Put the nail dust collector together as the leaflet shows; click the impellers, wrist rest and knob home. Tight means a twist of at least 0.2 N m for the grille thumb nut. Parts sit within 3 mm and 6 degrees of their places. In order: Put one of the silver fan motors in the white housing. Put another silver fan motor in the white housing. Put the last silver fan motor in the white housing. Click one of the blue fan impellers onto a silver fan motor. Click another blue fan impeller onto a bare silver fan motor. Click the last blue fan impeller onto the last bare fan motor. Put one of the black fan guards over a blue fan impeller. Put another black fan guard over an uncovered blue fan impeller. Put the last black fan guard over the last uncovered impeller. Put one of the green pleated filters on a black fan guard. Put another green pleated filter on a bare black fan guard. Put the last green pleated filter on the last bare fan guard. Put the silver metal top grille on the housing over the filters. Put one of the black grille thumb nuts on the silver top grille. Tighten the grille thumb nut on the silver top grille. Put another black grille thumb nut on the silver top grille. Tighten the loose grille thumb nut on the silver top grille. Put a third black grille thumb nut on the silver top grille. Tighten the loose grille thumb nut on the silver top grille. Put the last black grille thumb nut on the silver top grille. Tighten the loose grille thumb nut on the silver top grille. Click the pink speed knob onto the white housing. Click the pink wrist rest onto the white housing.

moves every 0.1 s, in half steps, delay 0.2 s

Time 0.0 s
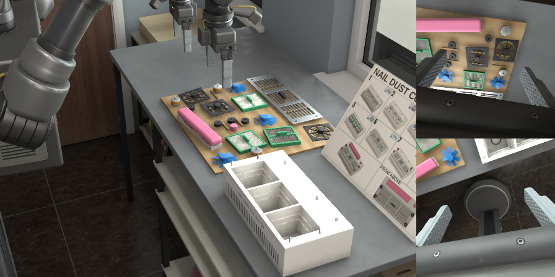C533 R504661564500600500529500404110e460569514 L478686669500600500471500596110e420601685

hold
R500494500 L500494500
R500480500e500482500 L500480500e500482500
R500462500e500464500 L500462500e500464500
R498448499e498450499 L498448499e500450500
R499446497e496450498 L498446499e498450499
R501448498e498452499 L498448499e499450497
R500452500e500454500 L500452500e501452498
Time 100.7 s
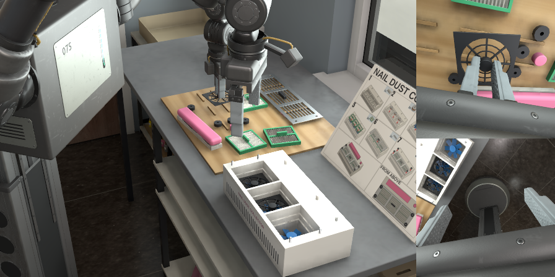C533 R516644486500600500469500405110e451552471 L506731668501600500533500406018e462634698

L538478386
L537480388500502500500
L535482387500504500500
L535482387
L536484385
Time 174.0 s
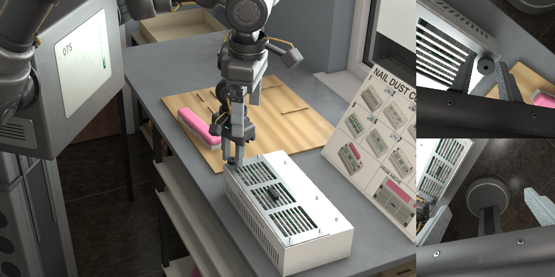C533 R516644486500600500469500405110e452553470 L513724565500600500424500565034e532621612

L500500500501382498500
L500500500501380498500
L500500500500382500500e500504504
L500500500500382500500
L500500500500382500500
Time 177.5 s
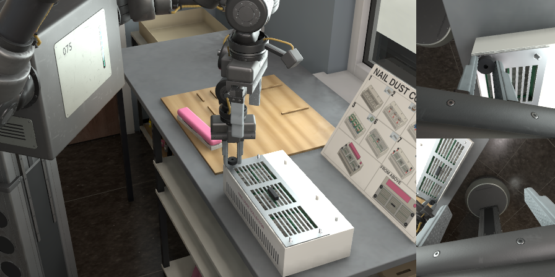C533 R516644486500600500469500405110e452553470 L513724565500600500600500492024e532627616

L502500501501620498500
L502500501501618498500
L504500502500618500500e500490496
L504500502500618500500
L504500502501618498500
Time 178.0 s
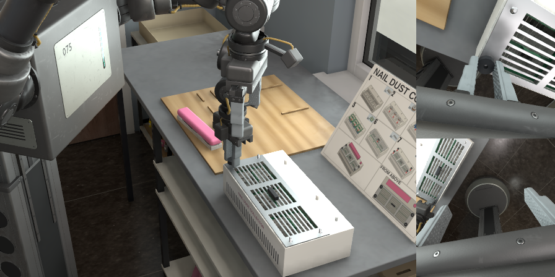C533 R516644486500600500469500405110e452553470 L513724565500600500547500412023e532626615

L502500501501620498500
L503500499501618498500e502490496
L503500499500620500500
L503500499500620500500e501488498
L503500499498618499500
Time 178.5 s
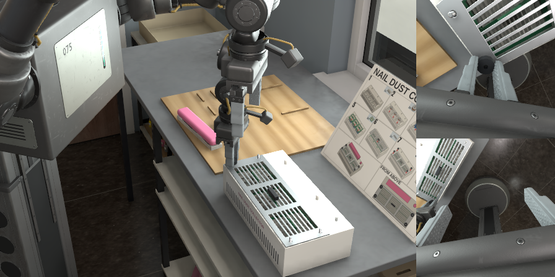C533 R516644486500600500469500405110e452553470 L513724565500600500452500412023e532624614

L503500499498618499500
L503500499498618499500e499490493
L503500499500618500500
L501500498500618500500
L501500498500618500500
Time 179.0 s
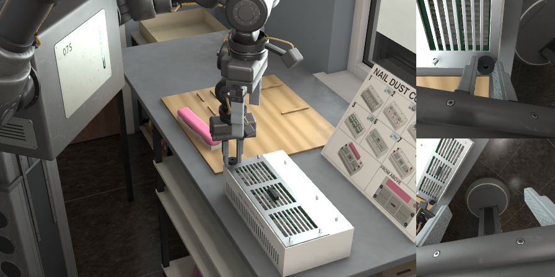C533 R516644486500600500469500405110e451553470 L513724566500600500400500493023e532622613

L501500498500618500500
L501500498500618500500e500490496
L501500498500618500500
L501500498500620500500
L501500498500612500500e500492496
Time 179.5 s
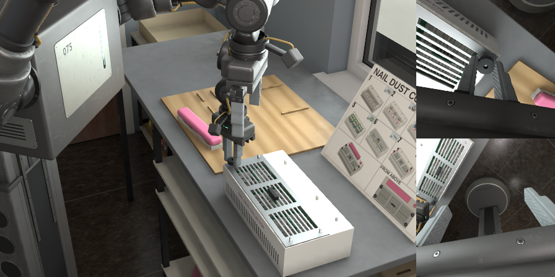C533 R516644486500600500469500405110e452553470 L513724565500600500439500579023e532621612

L500500500500574500500
L500500500500532500500
hold
hold
L500500500500498500511
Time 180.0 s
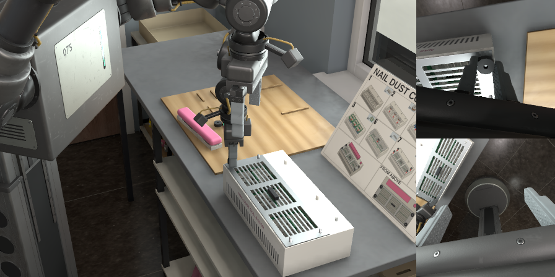C533 R516644486500600500469500405110e451553470 L513724565500600500498500600023e532619611

L500500500500488500500
L500500500500454500500
L500500500500416500500
L500500500500390500500e500504500
L500500500500384500500
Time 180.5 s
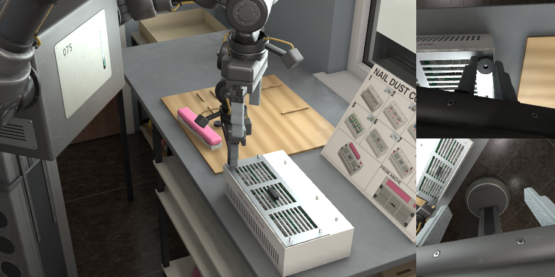C533 R516644486500600500469500405110e451553470 L513724565500600500487500599023e532619612

L500500500500382500500
L498500499500382500500
L500500500500380500500e500506500
L500500500500382500500
L500500500500380500500
